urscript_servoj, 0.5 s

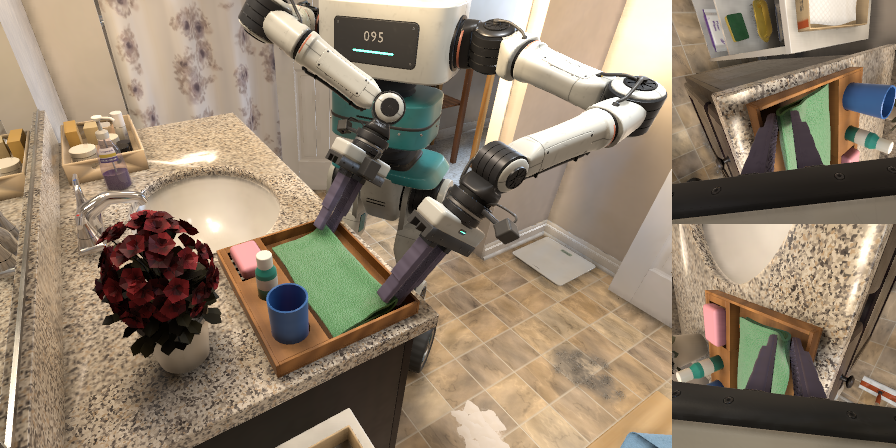R joints 106 -14 -117 93 -106 82 50, 461 53 35, 56 -23 -79, -68 42 -60, 20. L joints 75 62 -85 98 -94 45 -90, 580 246 34, 46 -40 -79, 68 -42 61, 20. Torso joints 395. Base. Camera 1049 395 514, -72 -39 -57, -48 88 0
servoj([1.8438, -0.2474, -2.0470, 1.6234, -1.8462, 1.4335, 0.8702]) # right
rq_move(215) # right
servoj([1.3123, 1.0849, -1.4826, 1.7043, -1.6334, 0.7941, -1.5704]) # left
rq_move(214) # left
set_torso([0.395])
set_base([0.000, 0.000, 0.0000])

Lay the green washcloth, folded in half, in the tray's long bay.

servoj([1.8871, -0.0849, -1.9203, 1.6057, -1.7100, 1.4050, 0.6556]) # right
servoj([1.4562, 0.9257, -1.4551, 1.5428, -1.5593, 1.1081, -1.5528]) # left
set_base([0.000, 0.000, 0.0004])
